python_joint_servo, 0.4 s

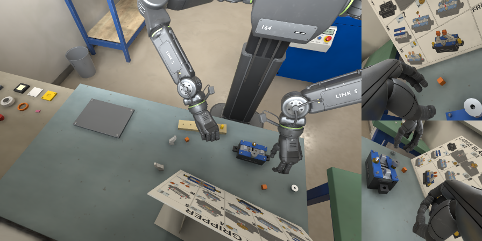R joints 99 52 -132 105 43 -7 49, 525 -159 78, 13 18 -97, 69 69 22, 0, tips 15 34 90, 17 43 91, 6 36 58, -9 35 51, -18 34 47. L joints 100 15 -126 97 54 -67 119, 558 58 90, 3 -1 -100, -93 -35 -2, 31, tips 12 -17 104, 20 -61 105, 5 -61 105, -8 -34 55, -18 -33 50. Torso joints 780. Base. Camera 855 -163 677, -52 -17 -84, -30 95 -1
right.servo_j([1.720, 0.902, -2.306, 1.840, 0.742, -0.115, 0.855])
right.gripper.move(0.000)
right.move_thumb(0.015, 0.034, 0.090)
right.move_index(0.017, 0.043, 0.091)
right.move_middle(0.006, 0.036, 0.058)
right.move_ring(-0.009, 0.035, 0.051)
right.move_little(-0.018, 0.034, 0.047)
left.servo_j([1.749, 0.268, -2.208, 1.701, 0.950, -1.168, 2.081])
left.gripper.move(0.031)
left.move_thumb(0.012, -0.017, 0.104)
left.move_index(0.020, -0.061, 0.105)
left.move_middle(0.005, -0.061, 0.105)
left.move_ring(-0.008, -0.034, 0.055)
left.move_little(-0.018, -0.033, 0.050)
torso.move(0.780)
base.move(0.000, 0.000, 0.000)

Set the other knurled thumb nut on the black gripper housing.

right.servo_j([1.716, 0.903, -2.305, 1.839, 0.740, -0.114, 0.854])
right.move_thumb(0.014, 0.035, 0.089)
right.move_index(0.017, 0.042, 0.090)
left.servo_j([1.666, 0.556, -2.201, 1.665, 0.783, -0.885, 1.696])
left.gripper.move(0.032)
left.move_thumb(0.013, -0.017, 0.104)
left.move_index(0.020, -0.062, 0.105)
torso.move(0.781)
